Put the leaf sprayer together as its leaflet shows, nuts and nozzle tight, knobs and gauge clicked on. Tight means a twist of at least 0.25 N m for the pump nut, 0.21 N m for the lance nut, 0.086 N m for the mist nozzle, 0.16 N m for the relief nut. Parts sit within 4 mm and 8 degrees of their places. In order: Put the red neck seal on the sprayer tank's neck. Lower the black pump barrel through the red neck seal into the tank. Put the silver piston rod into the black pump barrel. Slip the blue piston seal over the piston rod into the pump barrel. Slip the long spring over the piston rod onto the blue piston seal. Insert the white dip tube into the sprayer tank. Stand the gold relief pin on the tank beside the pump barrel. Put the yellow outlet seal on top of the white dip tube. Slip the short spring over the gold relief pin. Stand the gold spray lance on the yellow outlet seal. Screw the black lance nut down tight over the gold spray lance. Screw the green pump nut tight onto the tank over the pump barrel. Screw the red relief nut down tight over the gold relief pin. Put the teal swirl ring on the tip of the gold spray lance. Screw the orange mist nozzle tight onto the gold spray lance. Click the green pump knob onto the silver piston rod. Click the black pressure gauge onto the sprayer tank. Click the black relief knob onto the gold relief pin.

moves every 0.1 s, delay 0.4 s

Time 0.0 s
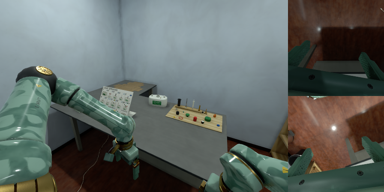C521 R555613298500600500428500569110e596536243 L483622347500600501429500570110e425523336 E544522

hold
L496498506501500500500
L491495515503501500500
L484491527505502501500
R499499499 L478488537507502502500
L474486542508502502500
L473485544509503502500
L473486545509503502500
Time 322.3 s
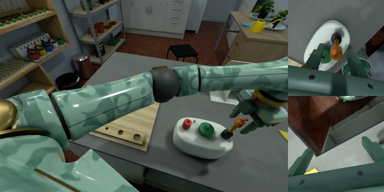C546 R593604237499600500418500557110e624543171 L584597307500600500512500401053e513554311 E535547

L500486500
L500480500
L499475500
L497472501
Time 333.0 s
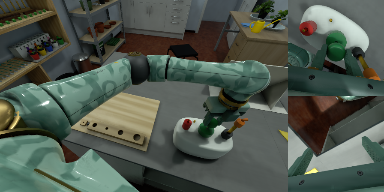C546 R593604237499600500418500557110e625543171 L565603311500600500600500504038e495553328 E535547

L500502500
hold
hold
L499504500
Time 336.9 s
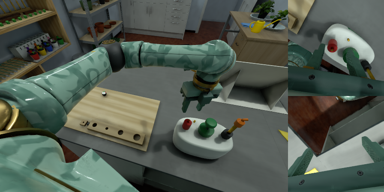C546 R593604237499600500418500557110e625543171 L542598325500600500599500516048e469551340 E535547

L455513527500494501500
L454513527500494501500
L455513526499495500500
L455513527500495500500
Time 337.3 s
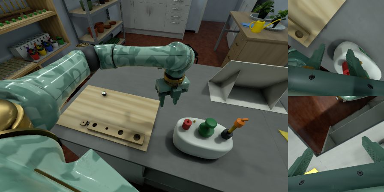C546 R593604237499600500418500557110e625543171 L522604337501600500597499525048e448554341 E535547

L454514528500494501500
L456513527500494500500
L455513527500494500500
L455513526500494500500
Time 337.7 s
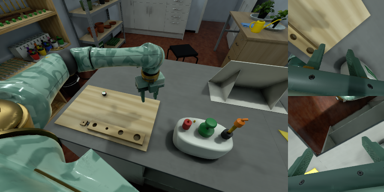C546 R593604237499600500418500557110e625543171 L502610349501600500594500533048e428555338 E535547

L455513527500494500500
L454513528500494500500
L454513527501494501500
L455513527501494501500
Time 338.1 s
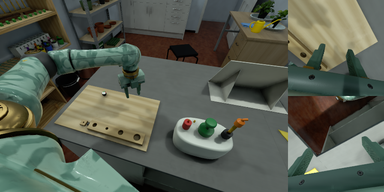C546 R593604237499600500418500557110e625543171 L483616361500600499591500541048e415555332 E535547

L456513527500494500500
L456513527500494500500
L455513528501494500500
L460515524501495500500
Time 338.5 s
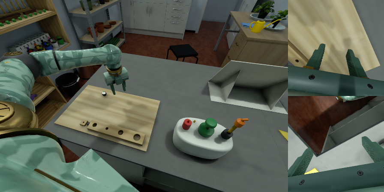C546 R593604237499600500418500557110e625543171 L462621373500600500587500549048e407553328 E535547

L472520517501496500500
L483520510501497500500
L494515504500498500500
L500509501
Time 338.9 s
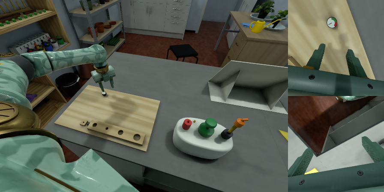C546 R593604237500600500418500557110e625543171 L443627385500600500582500557048e406554327 E535547

L501503500
hold
hold
hold
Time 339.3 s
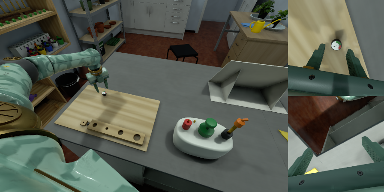C546 R593604237500600500418500557110e625543171 L436635389501600499580500560048e408557327 E535547

hold
hold
L501499499
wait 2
L500500500
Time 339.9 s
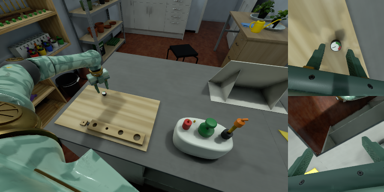C546 R593604237500600500418500557110e625543171 L436635389500600500580500560048e408557327 E535547

hold
L500503500500499500493
L500510499
L500515499
L500517500
L499516499
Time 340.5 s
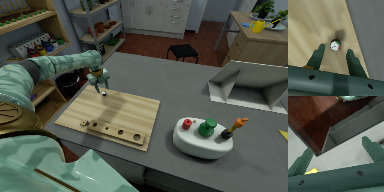C546 R593604237500600500418500557110e625543171 L437636389500600500580500560048e408557327 E535547

L500511499
L500506500
hold
hold
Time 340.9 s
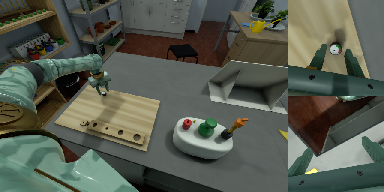C546 R593604237500600500418500557110e625543171 L437642389500600499579500561041e410561328 E535547

hold
L499500499501500500460
hold
hold
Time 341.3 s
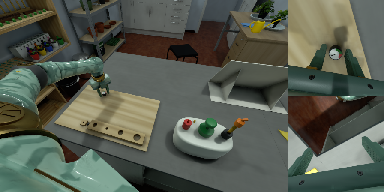C546 R593604237500600500418500557110e625543171 L437645389500600500579500561041e411562328 E535547

L500499500
L500498500
L500496500
L500493500
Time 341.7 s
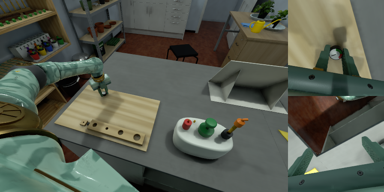C546 R593604237500600500418500557110e625543171 L437645389500600500579500561026e410562327 E535547

L500490500
L503486498499498500500
L508481495499492500500
L518480489500486500500
L532483482500481500500
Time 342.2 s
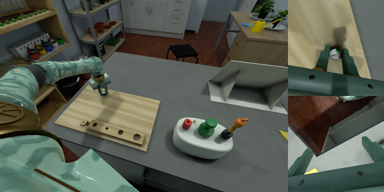C546 R593604237500600500418500557110e625543171 L437643389500600501580500561026e409560327 E535547

L543486477500477500500
L546487475499476500500
L547487474499476500500e510498507
L547486474499475500500
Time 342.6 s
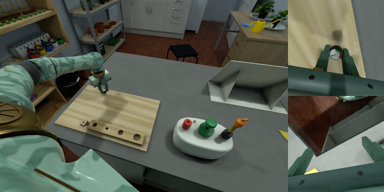C546 R593604237500600500418500557110e625543171 L443635386500600501569499572026e407557327 E535547

L547486474499475500500
L547487474500476500500
L547487474500475500500
L547487474500475500500
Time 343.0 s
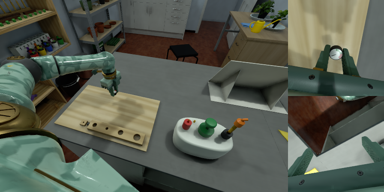C546 R593604237500600500418500557110e625543171 L463630375500600501539499592026e411556329 E535547

L547486474500475500500
L546486475500475500500
L547486474500475500500
L546487475500475500500
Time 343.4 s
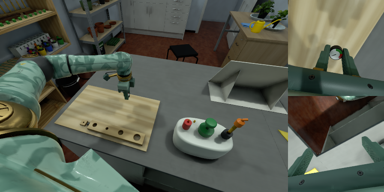C546 R593604237500600500418500557110e625543171 L483624364500600500502500600026e421558334 E535547

L546487475500476499500
L547486474500475499500
L547486474499475499500
L546487475500475500500
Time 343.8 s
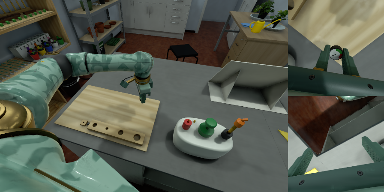C546 R593604237500600500418500557110e625543171 L504618353499600501465499594026e436558339 E535547

L546487474500475500500
L546486475500475499500
L547487474500475499500
L547489474500475499500
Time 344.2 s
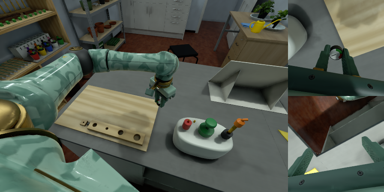C546 R593604237500600500418500557110e625543171 L525612342500600500433500575026e456554341 E535547

L542498477501477499500
L533511482501480499500
L520519489500484499500
L509518495500489499500
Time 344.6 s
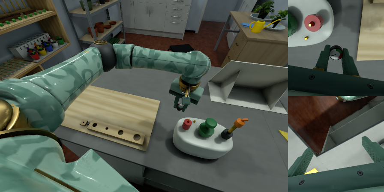C546 R593604237500600500418500557110e625543172 L545607331499600500411499545026e477548338 E535547

L501513499500494499500
hold
hold
hold
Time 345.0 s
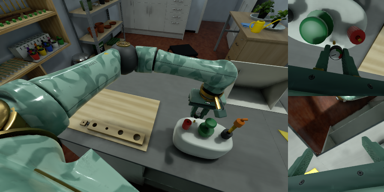C546 R593604237500600500418500557110e625543172 L558612324499600500402499518026e487550333 E535547

hold
hold
L499500500
hold
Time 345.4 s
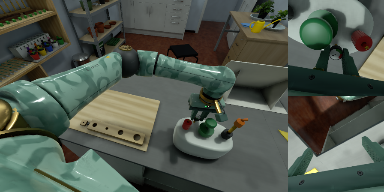C546 R593604237499600500418500557110e625543171 L558615324500600500401500515026e487551333 E535547

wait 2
L500504500
L500508500
L499509500
L499508501
L499505501
L499504501
hold
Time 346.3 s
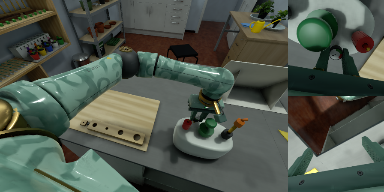C546 R593604237499600500418500557110e625543171 L558617324500600500401500515026e487553333 E535547

hold
L500501499
L500503499
L500503499
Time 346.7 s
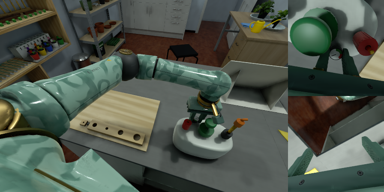C546 R593604237499600500418500557110e625543171 L558619324500600500401500515026e487554333 E535547

hold
hold
L500504499
L500507499
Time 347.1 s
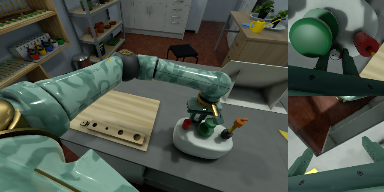C546 R593604237500600500418500557110e625543172 L558619324500600500401500515026e487554333 E535547

L500509499
L500510499
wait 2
L500505499
L500501499
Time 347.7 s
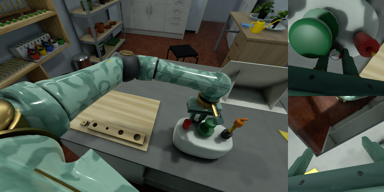C546 R594604237500600500418500557110e625543172 L558620325500600500401500515026e488554333 E535547

L500498499
L500497499
hold
L499497499
hold
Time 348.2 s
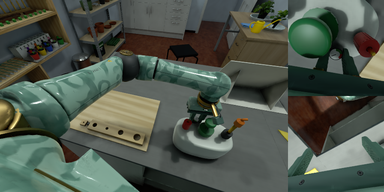C546 R593604237499600500418500557110e625543171 L558620324500600500401500515026e487554333 E535547

hold
L500500500
L500502499
hold
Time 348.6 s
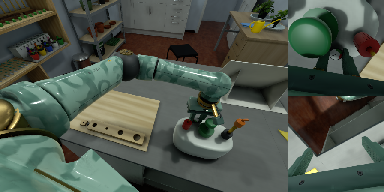C546 R593604237499600500418500557110e625543171 L558619324500600501401500515026e487554333 E535547

hold
L499501499500499500510
hold
L500501500500500500500
L500500500
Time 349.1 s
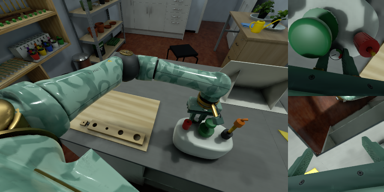C546 R593604237500600500418500557110e625543171 L558620324500600500401500515026e487554333 E535547

L499497499
L499492499
L500484500
L500475501
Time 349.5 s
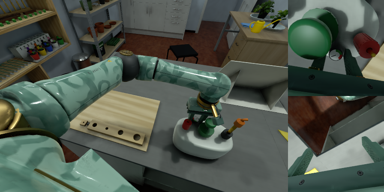C546 R593604237499600500418500557110e625543171 L558620324500600500401500514036e487554332 E535547

L496470501500503500500
L488471503500508500500
L475477507500513501500
L460488511499516501500
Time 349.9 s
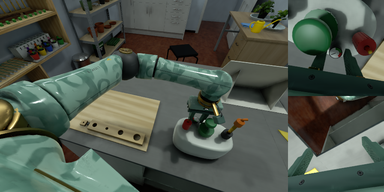C546 R593604237499600500418500557110e625543171 L558615324500600500401500514036e487550334 E535547

L452498514499518500500e453506515
L450506513500518500500e451511511
L449510512500518501500e451511507
L450512511499518501500
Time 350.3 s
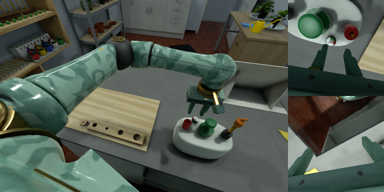C546 R593604237499600500418500557110e624543171 L550604326500600501404500529036e476545339 E535547

L449513510499518501500
L448513509500518501500
L449512507500517501500
L449512506500517501500
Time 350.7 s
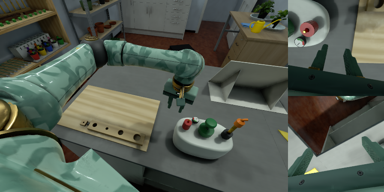C546 R593604237499600500418499557110e625543171 L529607332501600500415501553036e454550342 E535547

L449512506500518501500
L449513505500518501500
L449513504499518500500
L450512503499517500500
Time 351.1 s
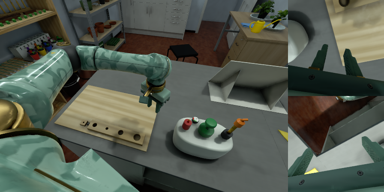C546 R593604237499600500418500557110e625543171 L507612336501600500432500574036e432553339 E535547

L449511501500517501500
L450511500500518501500
L449512500500518500500
L449512499500518500500
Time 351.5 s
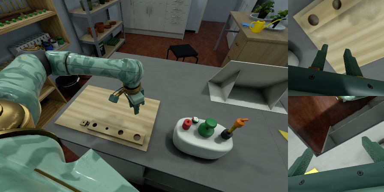C546 R593604237499600500418500557110e625543171 L484618338501600500455501589036e411551330 E535547

L449511498500518500500
L450511497500517500500
L449512496500518500500
L449512495500518500500
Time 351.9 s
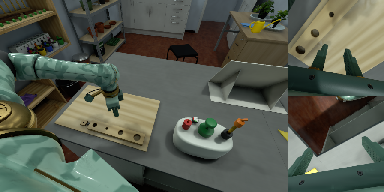C546 R593604237499600500418500557110e625543171 L462623338500600500480500598036e394544318 E535547

L456514495500516500500
L468518495500514500500
L482519497500510500500
L493515499500506500500
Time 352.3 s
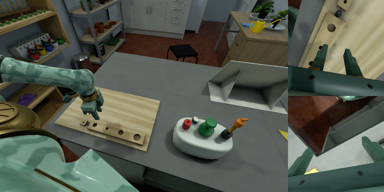C546 R593604237499600500418500557110e625543171 L440628337500600500507500600036e385534306 E535547

L499509500500504500500
hold
hold
hold
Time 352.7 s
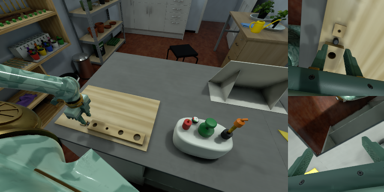C546 R593604237499600500418500557110e625543171 L428636335500600500525500597036e384533304 E535547

hold
hold
hold
L501500500
hold
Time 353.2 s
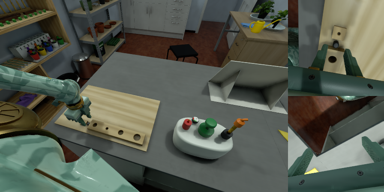C546 R593604237500600500418500557110e625543171 L428637335500600500528500596036e384534305 E535547

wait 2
L498504500500500500493
L497507500500501500500
L497507500
L498505500500501500500
hold
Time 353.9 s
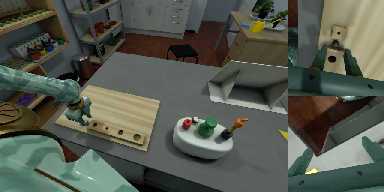C546 R593604237500600500418500557110e625543171 L428637336500600500528500596036e384534305 E535547

hold
hold
L500509500
L500518499
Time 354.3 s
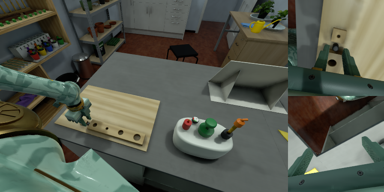C546 R593604237500600500418500557110e625543171 L427640336500600500529500596029e385535306 E535547

L500516499
L500509500
hold
hold
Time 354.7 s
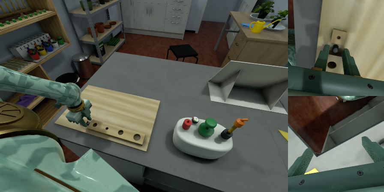C546 R593604237500600500418500557110e625543172 L427644335500600500529500596029e386537308 E535547

hold
L500502499
hold
L500503500
hold
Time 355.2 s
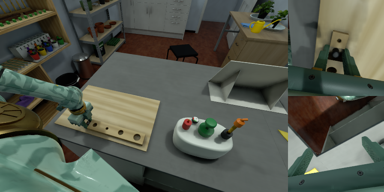C546 R593604237500600500418500557110e625543172 L427647336500600500529500596029e386538309 E535547

hold
L500501499
L500500499
hold
hold
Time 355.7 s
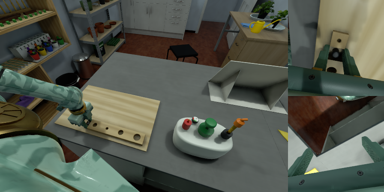C546 R593604237499600500418500557110e625543172 L427647336500600501529499596029e386538309 E535547

hold
L500500500500500500470
hold
hold
hold
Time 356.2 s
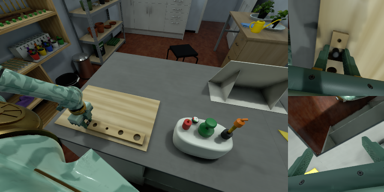C546 R593604237500600500418500557110e625543171 L427647335500600500529500596030e386538309 E535547

hold
L500498500
L500496499
L500492500
L500488500
L504482500500501500500
